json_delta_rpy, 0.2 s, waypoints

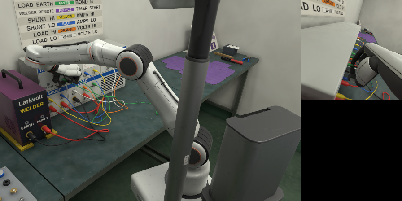R 713 311 170, 39 -2 -92, 36 -92 17, 0, tips 21 51 152, 26 82 157, 9 64 89, -14 61 79, -31 59 72. Base. Camera -440 486 717, 75 -44 -49, -47 -88 8

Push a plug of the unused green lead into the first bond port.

{"arm": {"position": {"x": -8.4, "y": -1.0, "z": 11.4}, "rotation": {"roll": -0.2, "pitch": 0.3, "yaw": 0.4}, "grip": 0.05, "thumb": {"thumb_x": 2.0, "thumb_y": -7.0, "thumb_z": 2.0}, "index": {"index_x": -1.0, "index_y": 7.0, "index_z": 0.0}, "middle": {"middle_x": 0.0, "middle_y": -2.0, "middle_z": 6.0}, "ring": {"ring_x": 0.0, "ring_y": 0.0, "ring_z": 4.0}, "little": {"little_x": 1.0, "little_y": -2.0, "little_z": 5.0}}, "base": {"forward": -0.2, "left": -0.1, "turn_left": 0.0}}
